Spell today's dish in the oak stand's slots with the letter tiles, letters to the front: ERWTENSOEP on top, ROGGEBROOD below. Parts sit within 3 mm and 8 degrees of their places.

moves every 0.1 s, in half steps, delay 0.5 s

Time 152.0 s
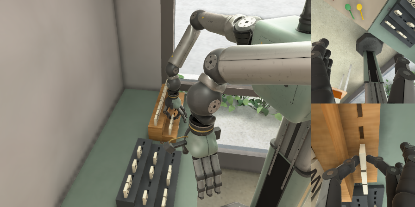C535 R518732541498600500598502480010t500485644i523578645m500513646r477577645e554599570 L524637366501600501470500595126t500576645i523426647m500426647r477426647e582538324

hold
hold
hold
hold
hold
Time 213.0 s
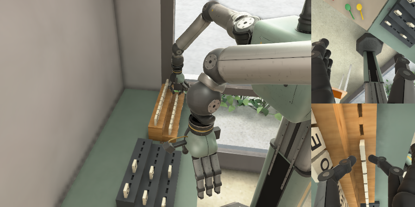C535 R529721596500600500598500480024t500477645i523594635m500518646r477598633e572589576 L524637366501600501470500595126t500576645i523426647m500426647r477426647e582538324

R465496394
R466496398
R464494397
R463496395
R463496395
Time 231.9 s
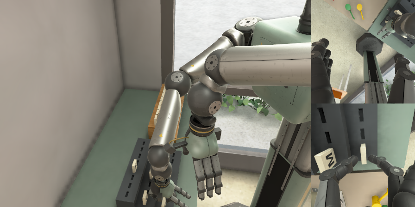C535 R501733405503599514598500479020t500480644i523602629m500518646r477599632e519622454 L524637365500600501470499595126t500576645i523426647m500426647r477426647e583538324

Rt500503499i500499501m500494498
R501492502t500508496i500495504m500486493r500501499
R501478502t500513494i500494505m500478489r500497502
R501458504i500494505m500479490r500495504
R503438510t500513494i500494505r500495504
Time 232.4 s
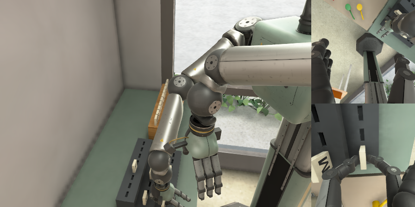C535 R501737405503599514598500479010t500485645i523602629m500513646r477598633e521625452 L524637365500600501470499595126t500576645i523426647m500426647r477426647e583538324

R505426524i500494505r500497502
R509432548i500493505r500498501e460456563
R513448573i500493504r500498501e459448576
R514464595i500496503r500497502e464458585
R518478610i500495503r500495503e473474603
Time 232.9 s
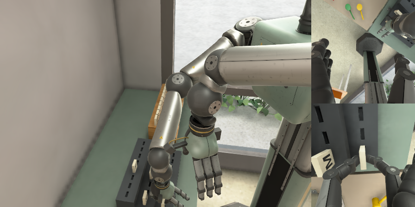C535 R501733405503599514598500479006t500487644i523597634m500511646r477593637e519622454 L524637365500600501470499595126t500576645i523426647m500426647r477426647e583538324

R520486613i500495503e482486606
R520488610i500498501r500497501e491488604
R519490611i500498501r500498501e497486600
R519490611i500498501r500497501
R519488608r500496502
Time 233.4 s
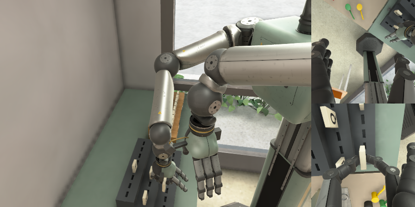C535 R503717420502599513598501480006t500487644i523588640m500511646r477589640e508610473 L524637365500600501470499595126t500576645i523426647m500426647r477426647e583538324

R519488608
R519490611i500498501r500496502
R519490608500500497500
R519490608
R519488608
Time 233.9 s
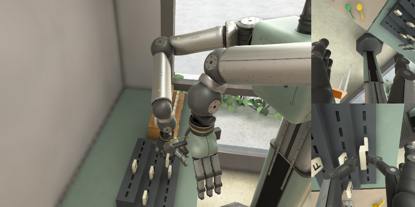C535 R508715447502599513598500480006t500487644i523585642m500511646r477584642e506606503 L524637365500600501470499595126t500576645i523426647m500426647r477426647e583538324

R519488608
R520490606
R521490607
R519488608
R520488606
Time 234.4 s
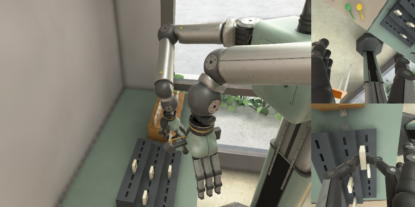C535 R513712480503599513598499480006t500487644i523582644m500511646r477579645e515602532 L524637366501600501470499595126t500576645i523426647m500426647r477426647e582538324

R519490608
R519490608
R520488606
R519488608
R518488604
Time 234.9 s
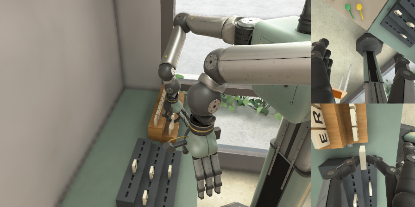C535 R517709510503599513598500480006t500487644i523582644m500511646r477578645e535597558 L524637366501600501470500595126t500576645i523426647m500426647r477426647e582538324

R521488607e585494523
R520490606e574498515
R518490604e563496510
R519488608e558496507
R520488606500498500500e545498503
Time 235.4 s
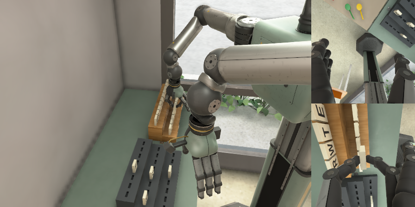C535 R522707540503599513598500480006t500487644i523582644m500511646r477578645e562594573 L524637366501600501470500595126t500576645i523426647m500426647r477426647e582538324

R518488607e534494502
R518488607502500499500e526498501
R519488608
R520490606
R520496606
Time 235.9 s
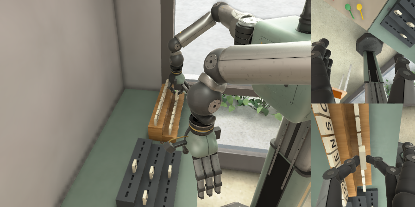C535 R526704570503599513598500480006t500487644i523582644m500511646r477578645e583592578 L524637366501600501470500595126t500576645i523426647m500426647r477426647e582538324

R515510594
R515528576e469512498
R511550552e458518497
R505564526e445514494
R504576512e429510489
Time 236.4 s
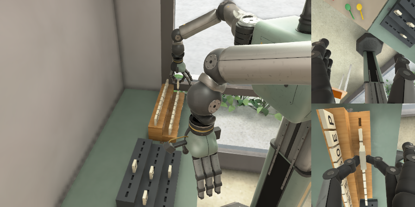C535 R531702600504599513598499480006t500487644i523582644m500511646r477578645e589591578 L524637366501600501470500595126t500576645i523426647m500426647r477426647e582538324

R504570502e425508487
R503550498e444510485
R505528496e466508491
R503508498e484502495
hold
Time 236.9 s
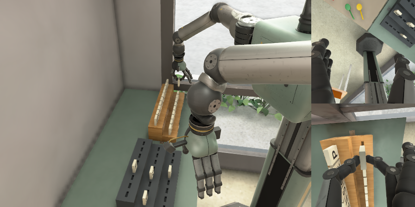C535 R533713618503599513598499480006t500487644i523582644m500511646r477578645e580593577 L524637366500600501470500595126t500576645i523426647m500426647r477426647e582538324

hold
R502498499
hold
hold
R500506497
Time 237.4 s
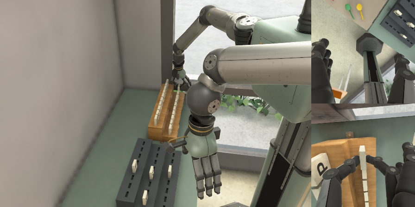C535 R533725618504599513598499480006t500487644i523582644m500511646r477578645e567595575 L524637366501600501470500595126t500576645i523426647m500426647r477426647e582538324

R500514497500500503500
R500514497
R503512498
R503512498
R502512499
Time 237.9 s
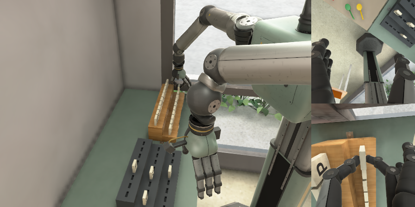C535 R533726618503599514598499480006t500487644i523582644m500511646r477578645e567595575 L524637366501600501470500595126t500576645i523426647m500426647r477426647e582538324

R502510499
R503508498
hold
R502498499
hold
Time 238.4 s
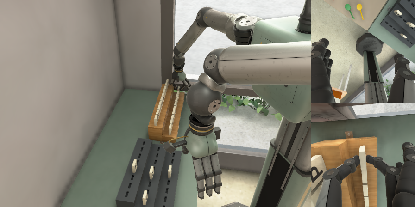C535 R533730618502599513598500480006t500487644i523582644m500511646r477578645e563597573 L524637366501600501470500595126t500576645i523426647m500426647r477426647e582538324

hold
Rt500510496i500499500m500484493
Rt500503499m500494498
Rt500499500i500501500m500501500
Ri500501500
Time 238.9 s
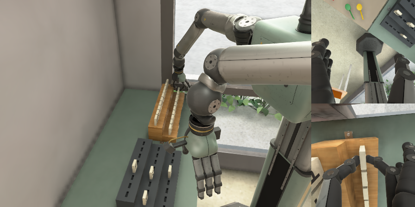C535 R533732618502599513598500480006t500487644i523582644m500511646r477578645e561598572 L524637366500600501470500595126t500576645i523426647m500426647r477426647e582538324

Rt500499500
Rt500499500m500500499
Rt500498500m500501500
Rt500498500
Rt500497500m500501500
hold
Rt500497500
hold
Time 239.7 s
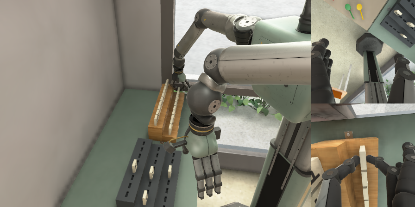C535 R533732618502599513598500480010t500486644i523582644m500513646r477578645e561598572 L524637366501600501470500595126t500576645i523426647m500426647r477426647e582538324

R502496499t500497500
Rt500497501
R503496498t500495501m500502500
R503486498t500495501
R503472498t500495501
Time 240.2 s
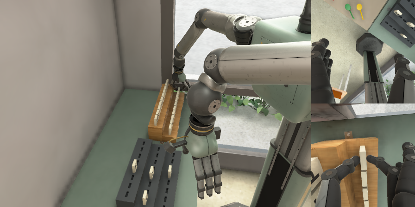C535 R533732618502599513598500480012t500485643i523582644m500514646r477578645e561598572 L524637366500600501470500595126t500576645i523426647m500426647r477426647e582538324

R505450496t500499500i500506496m500502500r500507496e534470512 Le498500501
R508430494t500498500i500511493m500504500r500514492
R519408486t500495501i500512492m500507501r500514492
R525404474500500500500t500492501i500513491m500510501r500513491
R537414462t500489501i500511492m500511501r500512491
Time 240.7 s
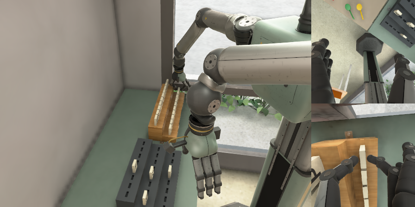C535 R533730618502599513598501480018t500481644i523582644m500516646r477578645e562597573 L524637366501600501470500595126t500576645i523426647m500426647r477426647e582538324

R541420459t500488500i500508493m500512500
R540426460t500487500m500512500r500507495
R535438466i500502498m500509500
R526456475i500504496e541476494
R518472484499500498500i500504496
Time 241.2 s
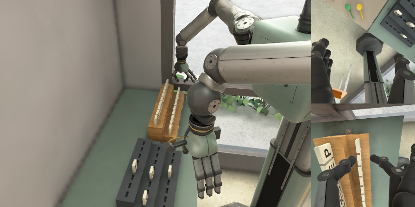C535 R538710614502599514598501480031t500475645i523596635m500524647r477594636e579584577 L524637366501600501470500595126t500576645i523426647m500426647r477426647e582538324

R508486491
Ri500504496
Ri500504496
Ri500504496
hold
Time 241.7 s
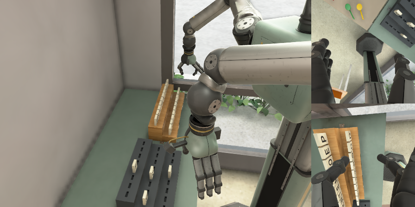C535 R547693605503599514598500481058t500462645i523599632m500537647r477602629e596572576 L524637366501600501470500595126t500576645i523426647m500426647r477426647e582538325

hold
R504498499
R504498499i500504496
hold
R503498498
hold
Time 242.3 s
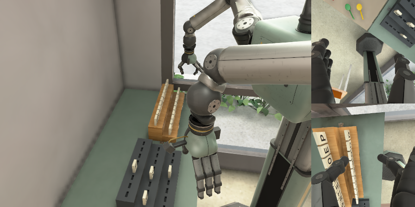C535 R547692605503599514598500481059t500461645i523598633m500537647r477602629e597571576 L524637366501600501470500595126t500576645i523426647m500426647r477426647e582538325

Ri500504496
hold
hold
hold
Ri500504496
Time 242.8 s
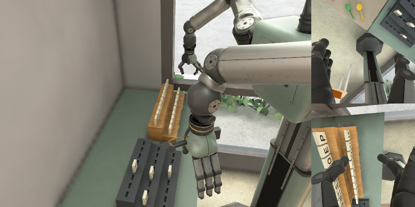C535 R547692605503599514598500481059t500461645i523598633m500537647r477602629e597571576 L524637366501600501470500595126t500576645i523426647m500426647r477426647e582538325

hold
hold
hold
Ri500504496
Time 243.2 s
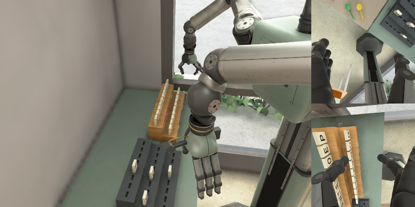C535 R547692605503599514598500481059t500461645i523598633m500537647r477602629e597571576 L524637366501600501470500595126t500576645i523426647m500426647r477426647e582538325

hold
hold
hold
hold
Ri500504497
hold
hold
Ri500504496
hold
Ri500504497
hold
hold
Ri500501499
done
